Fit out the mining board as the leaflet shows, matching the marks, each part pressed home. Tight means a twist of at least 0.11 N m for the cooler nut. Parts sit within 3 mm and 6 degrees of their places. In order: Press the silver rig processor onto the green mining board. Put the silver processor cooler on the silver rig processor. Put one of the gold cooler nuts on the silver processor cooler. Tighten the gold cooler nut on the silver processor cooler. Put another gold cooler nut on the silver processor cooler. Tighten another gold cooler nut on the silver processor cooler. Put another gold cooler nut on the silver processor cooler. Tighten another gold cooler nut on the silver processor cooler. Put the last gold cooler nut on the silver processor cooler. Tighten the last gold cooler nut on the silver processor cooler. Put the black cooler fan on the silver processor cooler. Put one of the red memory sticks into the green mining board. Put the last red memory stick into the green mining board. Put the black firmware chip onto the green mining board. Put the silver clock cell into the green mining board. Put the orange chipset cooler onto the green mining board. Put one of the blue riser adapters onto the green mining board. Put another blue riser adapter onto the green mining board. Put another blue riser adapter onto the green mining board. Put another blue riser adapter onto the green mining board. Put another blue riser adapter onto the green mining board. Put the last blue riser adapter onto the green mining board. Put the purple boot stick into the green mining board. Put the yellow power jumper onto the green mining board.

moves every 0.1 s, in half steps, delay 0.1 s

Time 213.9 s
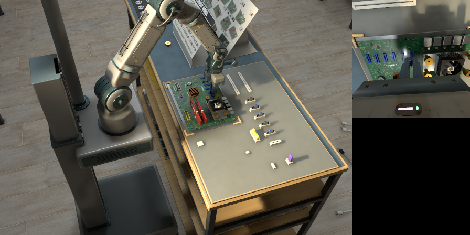C548 R542798556501600500531500405007e492670534

R501506499500504503500
R500508500
R499508499
R499510499
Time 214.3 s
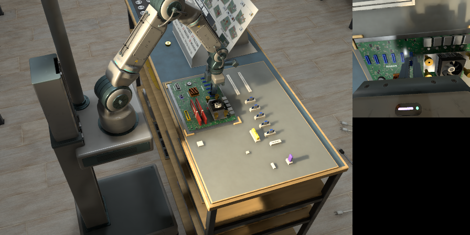C548 R543799556500600500529500404007e493671534

R500514500
R500518500
R500520500
R500524500
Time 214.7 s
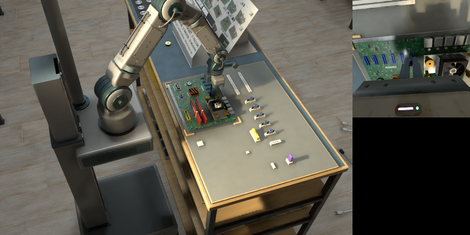C548 R543800556500600500529500404007e494672535

hold
R500520500
R500512500
R500506500
R500500500
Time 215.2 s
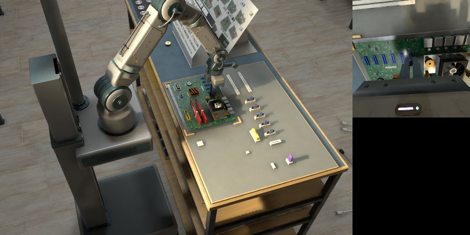C548 R543800556500600500529500404007e494672535

R500498500
hold
hold
R500498500499500501510
hold
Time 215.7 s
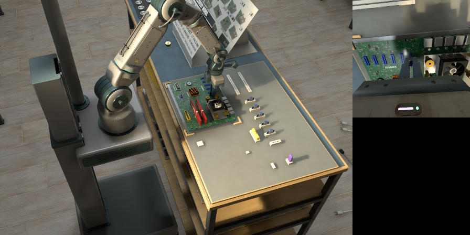C548 R543800556500600500529500404007e493672535

hold
hold
R500490500
R500470500
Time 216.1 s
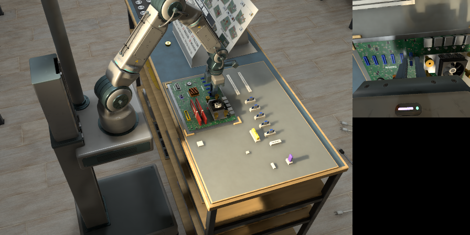C548 R543800556500600499529500404017e493672535

R509450489
R527438473
R552448450
R577472427
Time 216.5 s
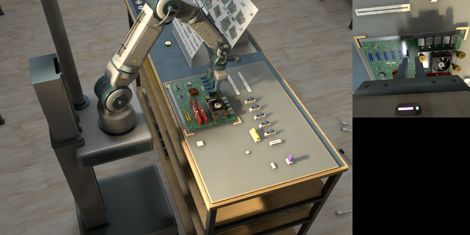C548 R548789551500600500530500404017e490667529

R592494410500502500500
R596502406
R596500406e554532467
R595500408
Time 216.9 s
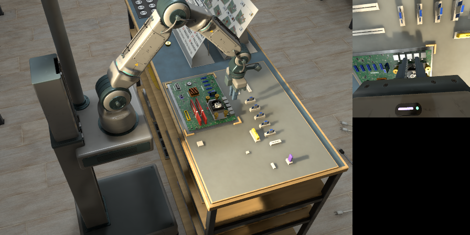C548 R564788535500600500529500404017e498671523

R597502408500500497500
R597502408
R593500409
R589502413
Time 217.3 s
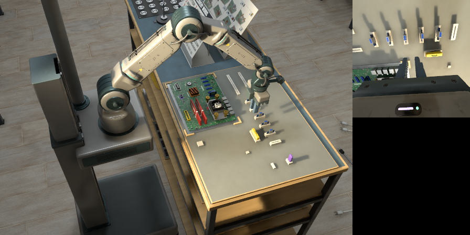C548 R584788516500600500529499404017e509679515

R578512425
R558530444
R535540468
R515540486
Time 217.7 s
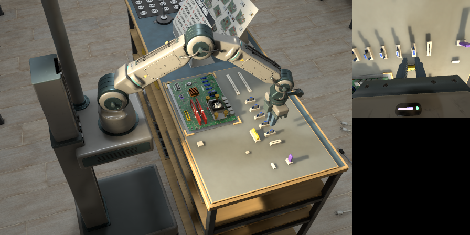C548 R599792502500600499529499404017e520691507

R504528499
R499514501
hold
hold
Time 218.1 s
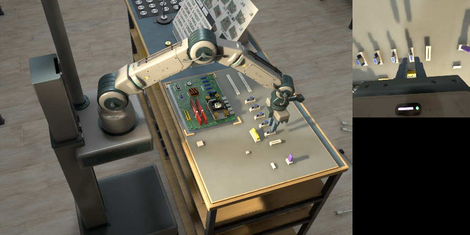C548 R600797501501600499529499404017e523695506

R500512500
R499524499
R499530499
R500526500
R500522500
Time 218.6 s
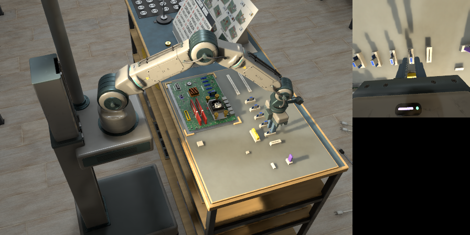C548 R600800501501600499529499404017e524697506

R500514500
R500506500
hold
hold
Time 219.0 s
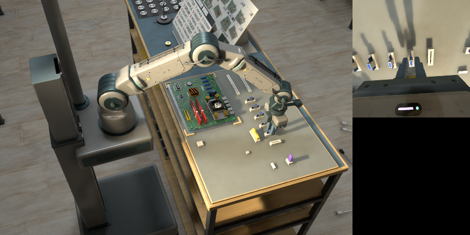C548 R600804501501600499529499404017e525699506

hold
R499500499500498500483
hold
hold
hold
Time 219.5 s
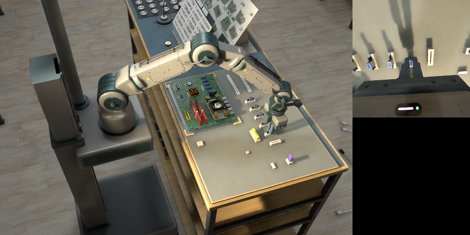C548 R600804501501600499530499405007e525699506

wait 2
R500478500
R499456501
R493426507
R482416519
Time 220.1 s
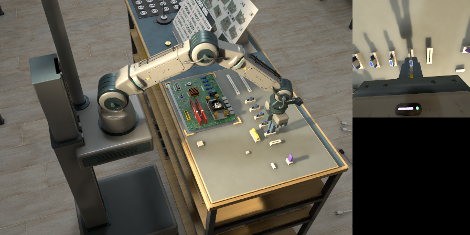C548 R599798501501600499530499405007e522694506

R456428546
R426454576
R411478592
R408492595501500501500
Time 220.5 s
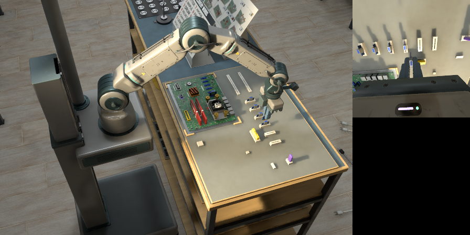C548 R589785512501600499530499404007e511680513

R408500595
R407500597
R407500597
R407500594
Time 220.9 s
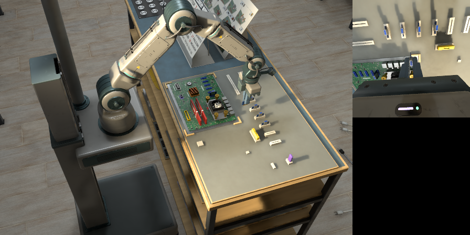C548 R570785532501600500530500404007e499671521

R408500595
R410500594500498500500
R413508591
R420518582
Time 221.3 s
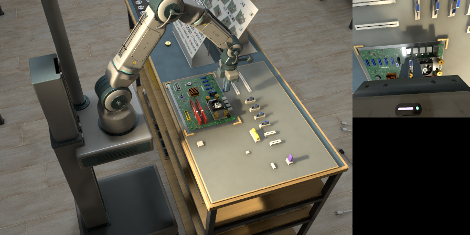C548 R553785549501600500530500405007e491667527

R445540559
R470556533
R488556511
R497540503
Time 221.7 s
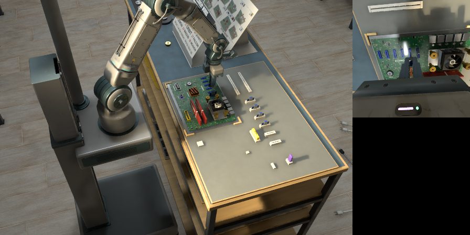C548 R541792562501600500530500405007e488668535

R500520497
R501508499
hold
hold
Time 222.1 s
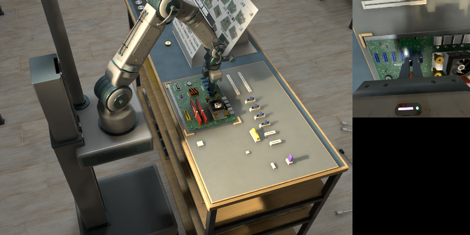C548 R540798562501600500530500405007e491671536

R500502500
R500504500499502501500
R500508500
R500510500
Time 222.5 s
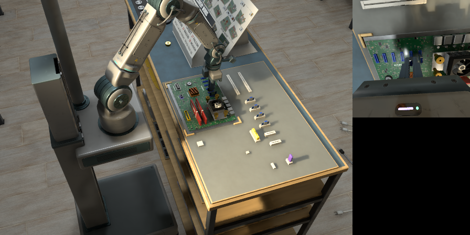C548 R540798562500600500529500404007e491671537

R501512499
R501514499
R500516500
R500520500
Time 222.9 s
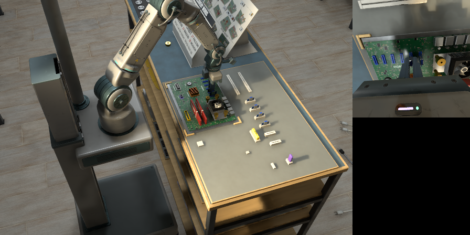C548 R541800562501600500529500404007e492672537

R500524500
R500524500
R500518500
R500512500
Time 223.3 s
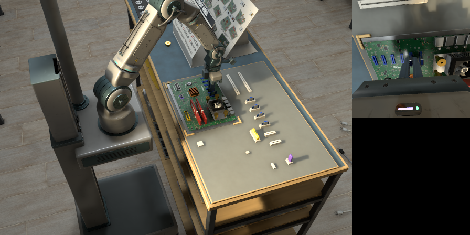C548 R541800562501600500529500404007e493673538

R499504499
R499498499
R499496499
hold
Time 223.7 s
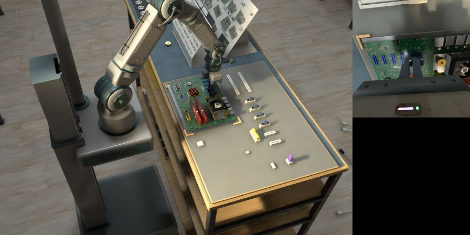C548 R541800562501600500529500404007e492672537

hold
R500500500500500500500
hold
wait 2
R500500500500500500510
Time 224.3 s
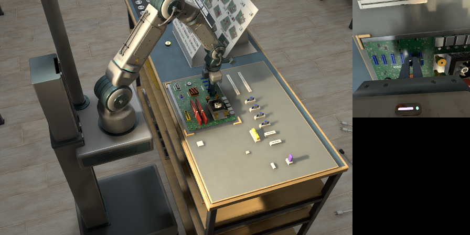C548 R541800562501600500529500404007e492672537

R500500500500500500509
hold
hold
R499490499
R499468499
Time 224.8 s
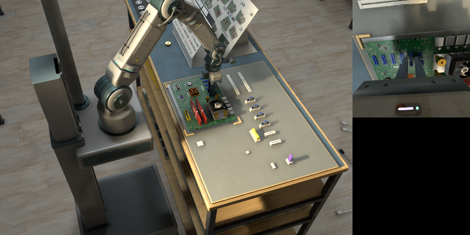C548 R541800562501600500529500404016e492672537

R510450491
R535442468
R565448443
R587468423
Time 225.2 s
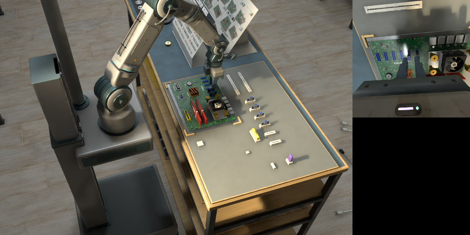C548 R545790558501600500529500404016e490668531

R599488412500502500500
R603500408
R604502407
R604502407
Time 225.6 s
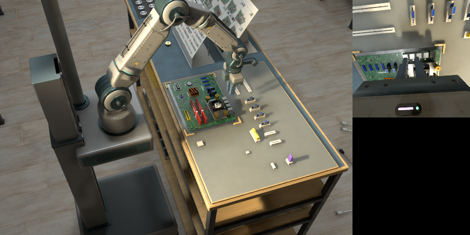C548 R563788543501600500529500404016e498671525

R603502408500502500500
R600504411
R591510419
R575526434
